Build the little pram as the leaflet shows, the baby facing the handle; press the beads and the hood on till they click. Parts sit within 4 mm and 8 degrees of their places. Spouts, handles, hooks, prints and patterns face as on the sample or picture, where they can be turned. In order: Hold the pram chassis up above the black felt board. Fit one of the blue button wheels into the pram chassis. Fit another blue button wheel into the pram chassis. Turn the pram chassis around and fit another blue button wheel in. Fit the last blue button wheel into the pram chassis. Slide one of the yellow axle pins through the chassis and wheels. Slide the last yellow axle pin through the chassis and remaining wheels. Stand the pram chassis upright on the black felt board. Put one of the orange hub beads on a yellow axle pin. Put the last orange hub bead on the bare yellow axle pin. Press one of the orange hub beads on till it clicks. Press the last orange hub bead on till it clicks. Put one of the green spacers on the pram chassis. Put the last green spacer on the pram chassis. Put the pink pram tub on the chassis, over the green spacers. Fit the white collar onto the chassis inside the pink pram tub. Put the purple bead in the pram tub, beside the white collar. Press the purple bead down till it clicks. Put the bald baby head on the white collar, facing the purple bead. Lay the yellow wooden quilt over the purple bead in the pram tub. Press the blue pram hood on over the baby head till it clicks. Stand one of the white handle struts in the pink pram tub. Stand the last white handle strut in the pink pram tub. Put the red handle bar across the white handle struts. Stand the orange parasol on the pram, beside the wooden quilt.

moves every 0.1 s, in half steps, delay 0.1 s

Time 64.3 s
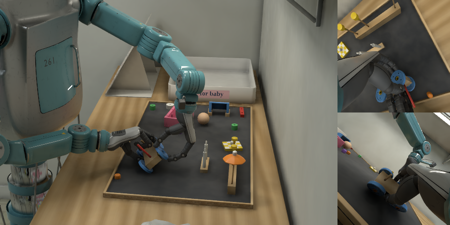C522 R488685632569572510571430509026t515520624i515577625m506545563e385657575 L499680623428568491432427490044t515488625i524430625m507429626e490617693

Lt500497500i500501500m500501500
L500502500t500501500i500499500m500499500
Lt500501500i500499500m500499500
Lt500502500i500498500m500498500
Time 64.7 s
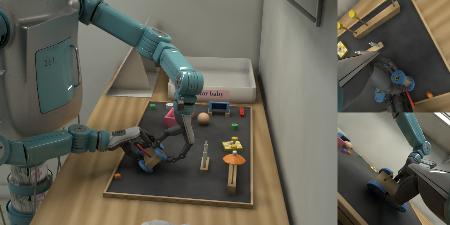C522 R488685632569572510571430509026t515520624i515577625m506545563e385657575 L499681623428568491432427490047t515490625i524429625m507428626e489617693

Lt500502500i500497500m500497500
Lt500505500i500493500m500493500
Lt500504500i500490500m500491500
Lt501500500
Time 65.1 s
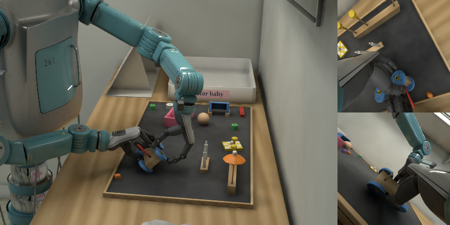C522 R488685632569572510571430509026t515520624i515577625m506545563e385657575 L499681623428568491432427490058t515494625i524422625m507421626e489617693

Lt500497500
Lt500495500
Li499499500
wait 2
L510492502
